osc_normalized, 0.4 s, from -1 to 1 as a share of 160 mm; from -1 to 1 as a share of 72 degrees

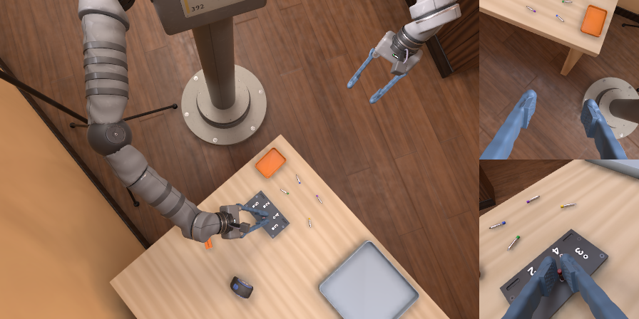R 702 -47 44, 19 77 -61, 97 -24 0, 5. L 441 328 246, 24 -34 -91, -82 -57 0, 60. Camera 637 -111 1053, -14 5 -99, 32 95 0

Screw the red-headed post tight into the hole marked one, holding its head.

[0.005, 0.007, 0.000, -0.005, 0.001, -0.147, 1.00, 0.000, 0.000, 0.000, 0.000, 0.000, 0.000, 0.03]
